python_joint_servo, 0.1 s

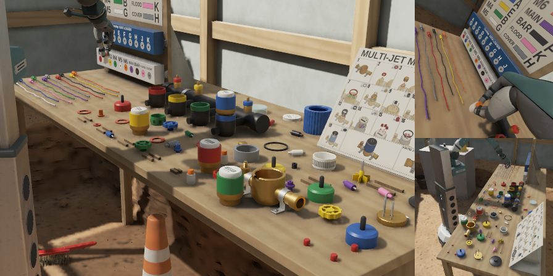R joints 26 38 102 3 0, 614 -256 180, 0 0 -100, 90 -44 0, 1, tips 15 36 124, 16 59 125, 7 44 64. Torso joints 724. Base. Camera -1309 -473 504, 95 -7 -32, -7 -100 1
arm.servo_j([0.458, 0.658, 1.779, 0.056, 0.002])
arm.gripper.move(0.001)
arm.move_thumb(0.015, 0.036, 0.124)
arm.move_index(0.016, 0.059, 0.125)
arm.move_middle(0.007, 0.044, 0.064)
torso.move(0.724)
base.move(0.000, 0.000, 0.000)

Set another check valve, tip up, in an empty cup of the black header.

arm.gripper.move(0.000)
arm.move_thumb(0.016, 0.049, 0.120)
arm.move_index(0.018, 0.047, 0.121)
arm.move_middle(0.006, 0.044, 0.064)
base.move(0.000, 0.000, -0.121)
